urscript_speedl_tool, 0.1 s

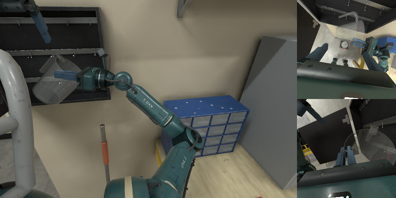R -289 181 473, -99 -13 -2, -3 11 99, 8. L -324 61 412, -7 91 42, 98 0 18, 110. Camera 418, 0 50 87, 100 -1 0

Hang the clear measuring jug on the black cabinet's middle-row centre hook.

speedl(in_tool([-0.001, 0.024, 0.066, 0.09, 0.11, -0.05]), a=5) # right
rq_move(255) # right
speedl(in_tool([0.000, 0.000, 0.000, 0.00, 0.00, 0.00]), a=5) # left
rq_move(0) # left
